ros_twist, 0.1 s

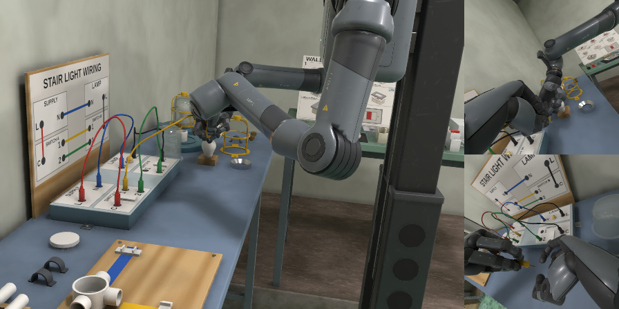R 392 -153 983, -29 87 -39, 88 9 -46, 11, tips 17 27 108, 26 65 109, 6 44 75, -13 40 66. L 397 -103 1016, 2 -51 -86, -31 81 -49, 0, tips 17 -38 123, 24 -49 124, 6 -59 125, -14 -43 56. Base. Camera 194 1232 1366, 10 -95 -30, -99 -12 6

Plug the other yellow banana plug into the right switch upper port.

right_twist: {linear: {x: -0.043, y: -0.198, z: 0.047}, angular: {x: 0.00, y: 0.00, z: 0.00}}
right_gripper: {position: 0.012}
right_thumb: {thumb_x: 0.000, thumb_y: 0.000, thumb_z: 0.000}
right_index: {index_x: 0.000, index_y: 0.000, index_z: 0.000}
right_middle: {middle_x: 0.000, middle_y: 0.000, middle_z: 0.000}
right_ring: {ring_x: 0.000, ring_y: 0.000, ring_z: 0.000}
left_twist: {linear: {x: 0.179, y: 0.047, z: -0.021}, angular: {x: 0.59, y: 0.04, z: 0.17}}
left_gripper: {position: 0.000}
left_thumb: {thumb_x: 0.000, thumb_y: 0.000, thumb_z: 0.000}
left_index: {index_x: 0.000, index_y: 0.000, index_z: 0.000}
left_middle: {middle_x: 0.000, middle_y: 0.000, middle_z: 0.000}
left_ring: {ring_x: 0.000, ring_y: 0.000, ring_z: 0.000}
cmd_vel: {linear: {x: 0.000, y: 0.000}, angular: {z: 0.00}}
